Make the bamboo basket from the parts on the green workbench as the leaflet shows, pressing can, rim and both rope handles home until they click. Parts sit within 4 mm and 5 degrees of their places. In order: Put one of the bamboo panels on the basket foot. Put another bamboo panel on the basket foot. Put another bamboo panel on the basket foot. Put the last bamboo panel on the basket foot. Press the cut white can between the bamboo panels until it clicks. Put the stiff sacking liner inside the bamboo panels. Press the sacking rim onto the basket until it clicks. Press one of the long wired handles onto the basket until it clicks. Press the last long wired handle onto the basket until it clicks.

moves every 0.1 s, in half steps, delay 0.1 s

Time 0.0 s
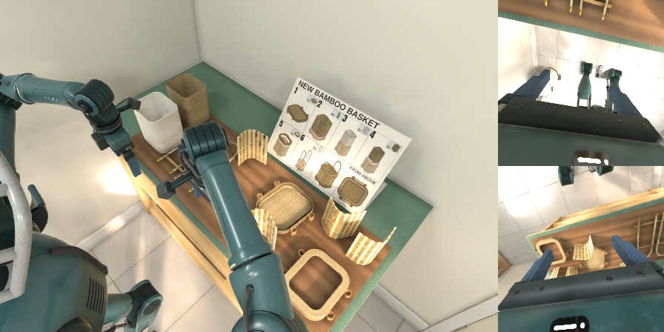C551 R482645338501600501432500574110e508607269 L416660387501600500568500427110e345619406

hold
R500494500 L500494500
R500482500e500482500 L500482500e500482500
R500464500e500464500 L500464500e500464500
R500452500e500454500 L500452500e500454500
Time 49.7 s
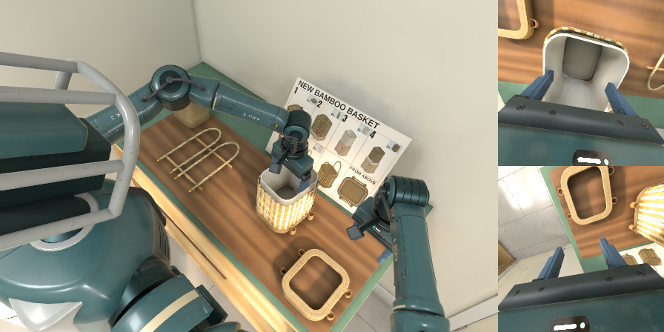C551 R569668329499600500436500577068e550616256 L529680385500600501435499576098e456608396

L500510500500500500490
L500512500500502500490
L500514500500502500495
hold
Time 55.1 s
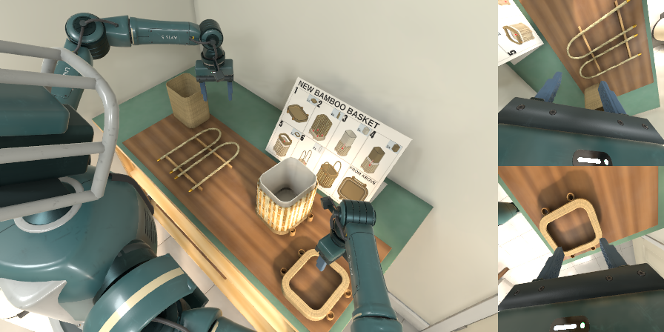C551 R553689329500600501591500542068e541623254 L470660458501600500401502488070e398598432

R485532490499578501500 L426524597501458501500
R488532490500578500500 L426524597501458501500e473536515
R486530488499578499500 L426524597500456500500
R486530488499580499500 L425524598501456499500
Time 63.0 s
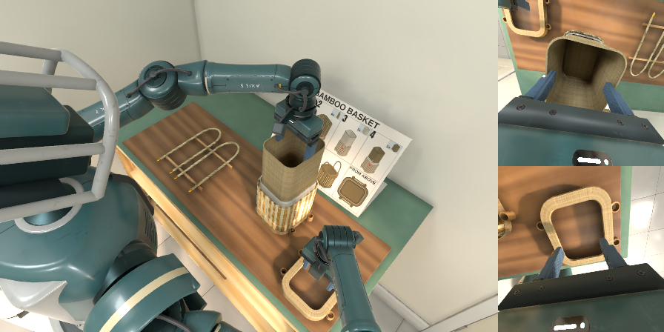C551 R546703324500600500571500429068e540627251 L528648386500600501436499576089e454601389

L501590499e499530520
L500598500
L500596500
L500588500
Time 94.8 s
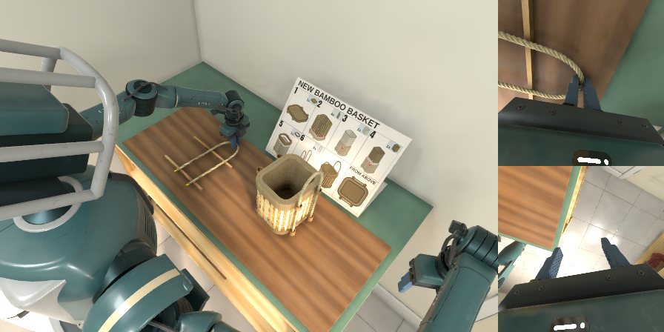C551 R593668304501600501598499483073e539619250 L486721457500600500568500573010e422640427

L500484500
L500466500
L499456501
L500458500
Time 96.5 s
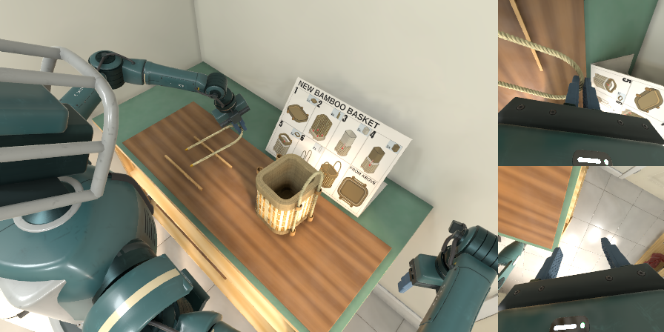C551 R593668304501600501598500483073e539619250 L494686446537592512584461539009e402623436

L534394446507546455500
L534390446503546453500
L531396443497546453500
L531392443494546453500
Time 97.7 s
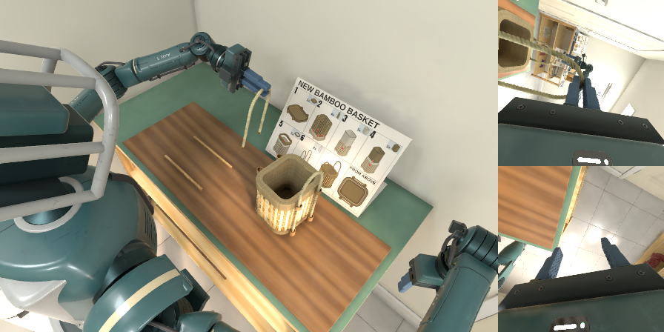C551 R593668304501600501598499483073e539619250 L512614408573511433515401500009e403635435

L508448473485522484500e544504489
L503472486492512491500e524500494
L500490494e510506496
Le504502499
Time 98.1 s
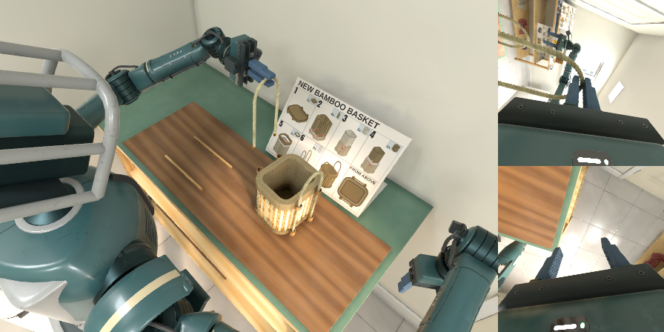C551 R593668304501600501598499483073e539620250 L513606404566499425507400507009e409636433

hold
hold
hold
L510504490
L519508482
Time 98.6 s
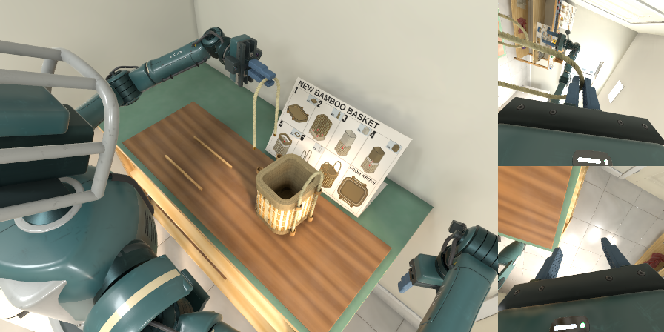C551 R593668304501600501598499483073e539619250 L513607404566500425507400507009e409636433

L520514481
L516518485501500501500
L509518492
L504516496
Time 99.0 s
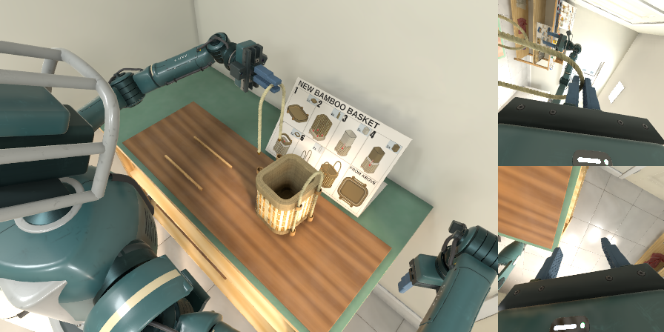C551 R593668304501600501598499483073e539619250 L517609400566500425507400506009e412637432

L500520500
L499524499
L499522501
L500516500
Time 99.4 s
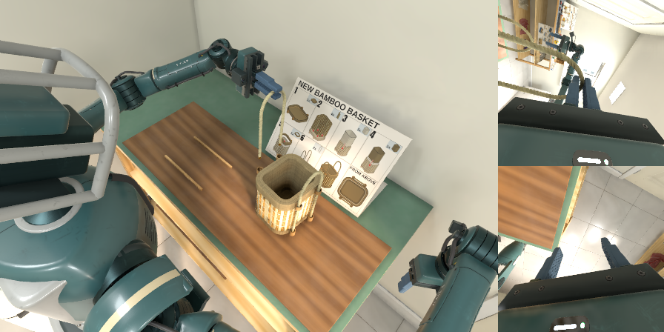C551 R593668304501600501598499483073e539619250 L517613400566501425508400506009e412639432

hold
hold
hold
L500512500
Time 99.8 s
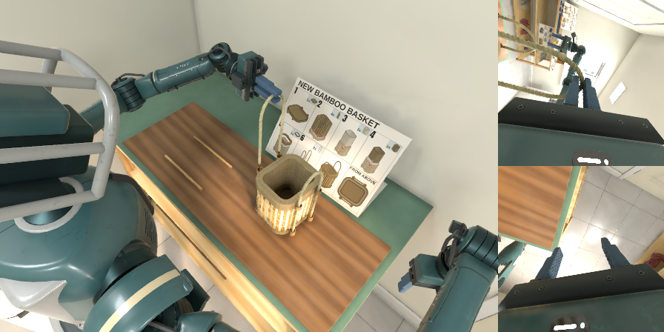C551 R593668304501600501598499483073e539619250 L517615400566501425508400506010e411640432

L500530500
L500554500
L500576500
L500588500e489542491
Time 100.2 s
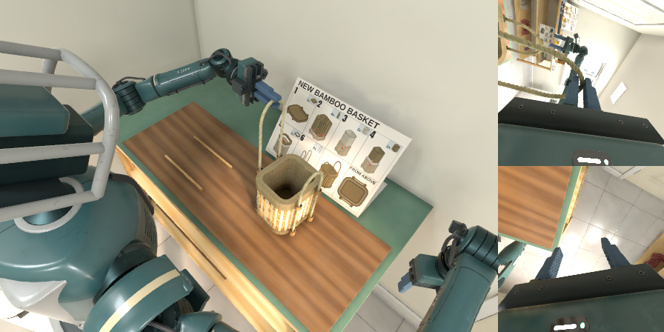C551 R593668304501600501598499483073e539619250 L517624400566500425507400506010e410647431

L500592500e490540490
L499586501e492538488
L499576499e496536487
L500562500e498528489
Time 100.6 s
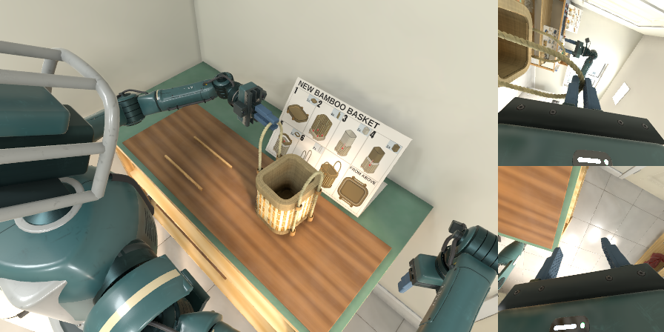C551 R593668304501600501598499483073e539619250 L517642400566500425507400506011e408655428

L500548500e500520492
L499538501
L499534501
L500532500e502524487
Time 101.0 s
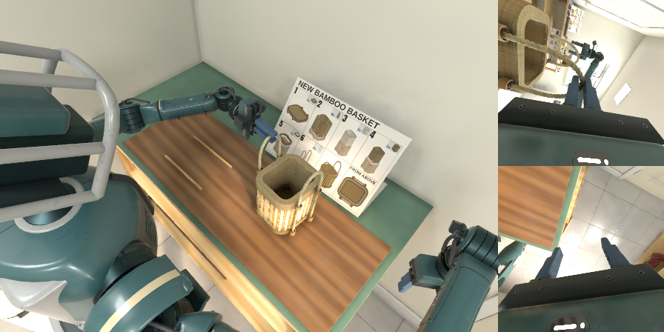C551 R593668304501600501598499483073e539620250 L517651400566500424507400506011e408658426

L500528500e503524486
L500534500
L499536499
hold
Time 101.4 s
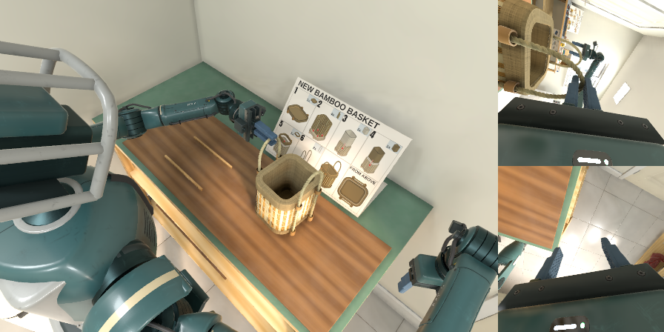C551 R593668304501600501598499483073e539619250 L517654400566498425506400507011e409662424

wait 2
L500532500
L500526500
L499514499
L497502500
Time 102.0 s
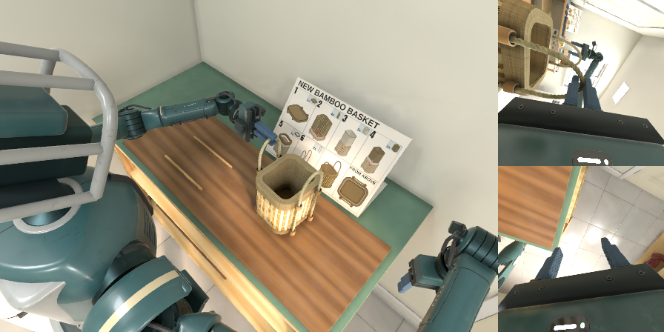C551 R593668304501600501598499483073e539620250 L517654400566498425506400508011e409662424

L497492500
L499484499
L499480499500502500500
L500484500
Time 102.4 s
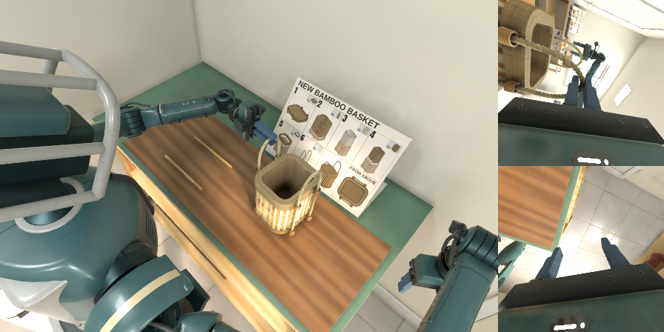C551 R593668304501600501598500483073e539620250 L517652400565502424509401505011e408660426

L500492500
L500494500
hold
hold
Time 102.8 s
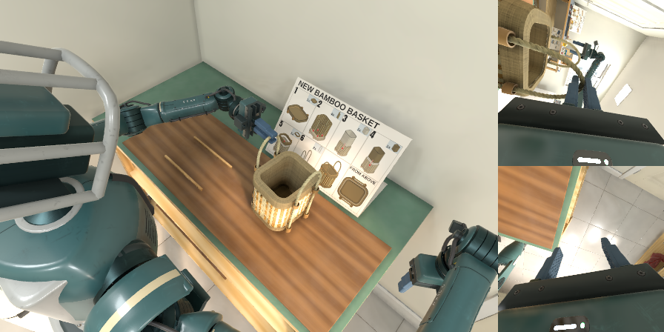C551 R593668304501600501598499483073e539619250 L517651400565501424509401506011e409660426

hold
hold
L500502500
L500508500
L500514500
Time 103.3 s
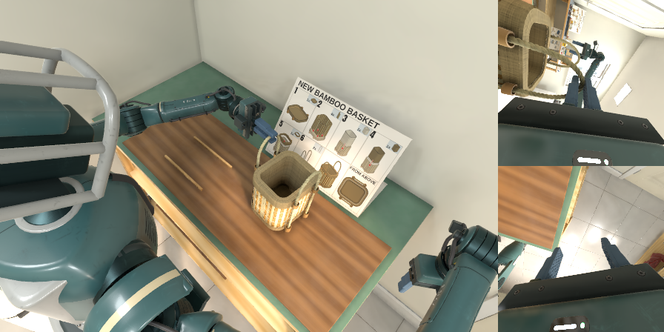C551 R593668304501600501598499483073e539619250 L517651400565501424508401506011e409660425

L500516497
L500514497
L501508499503500500510
hold
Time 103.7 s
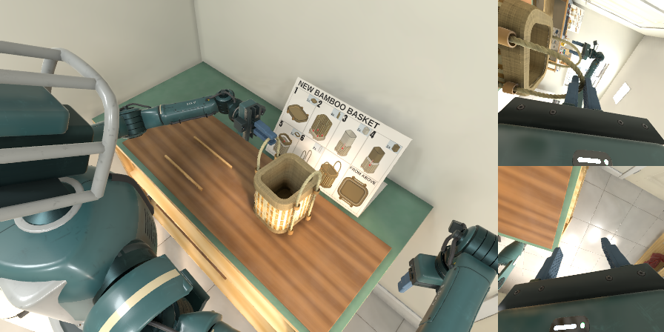C551 R593668304501600501598499483073e539619250 L517653400565499424507400507011e409662425

L501504499
hold
L499500501501500501505
L493500510
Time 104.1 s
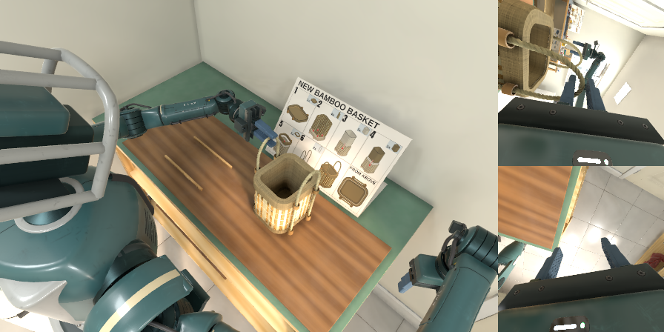C551 R593668304501600501598499483073e539619250 L517654400565500424507400506026e409661425

L485500519
L468500539
L450500555
L433500571
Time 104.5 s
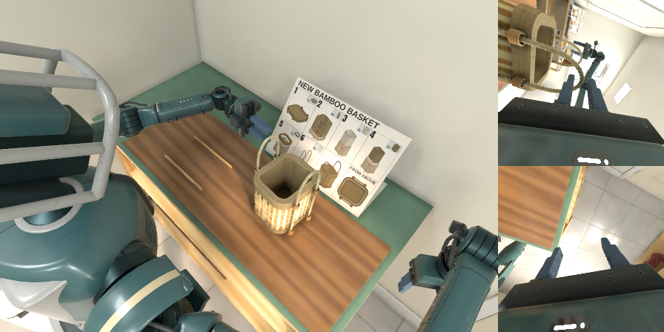C551 R593668304501600501598500483073e539619250 L511653407565501424508400506026e404661427

L422500581500500500525e443486518
L418502585e444484517
L421500580e454484513
L442500560e469488508
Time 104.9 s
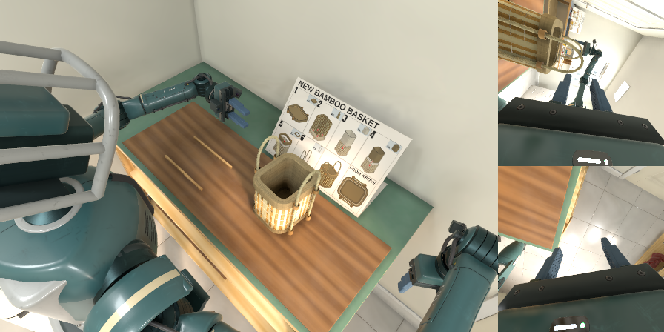C551 R593668304501600501598499483073e539619250 L493654425565501424508400506045e392658430

L462498538
L484500518
hold
hold
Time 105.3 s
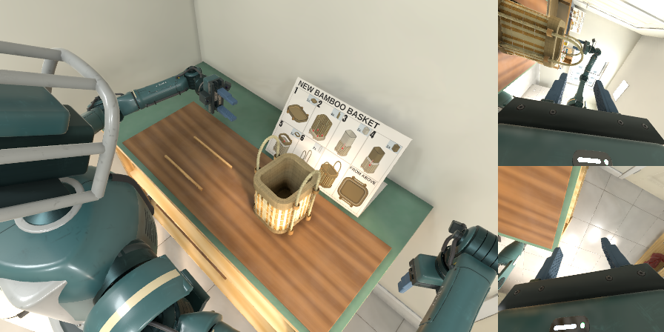C551 R593668304501600501598499483073e539620250 L488653430565501424508400506051e390657431

hold
hold
hold
hold
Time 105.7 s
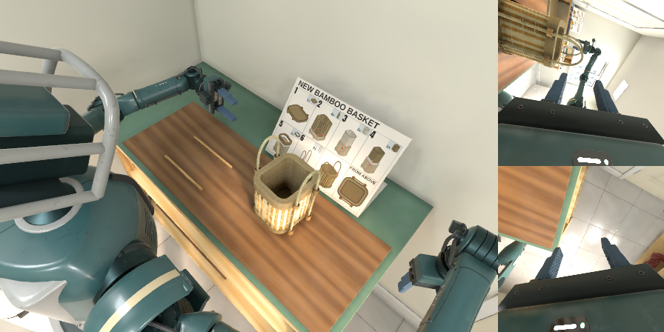C551 R593668304501600501598499483073e539620250 L488653430565501424508400506051e390657431

hold
hold
hold
hold
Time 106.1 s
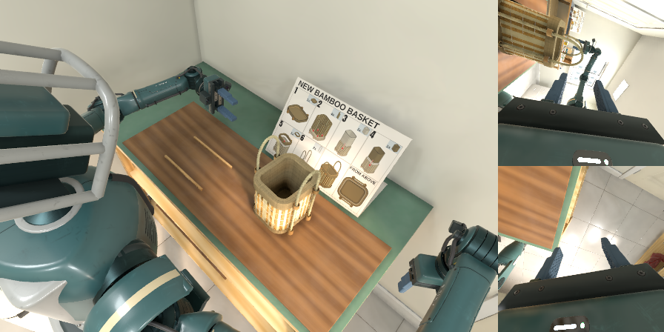C551 R593668304501600501598499483073e539620250 L488653430565501424508400506051e390657431

done
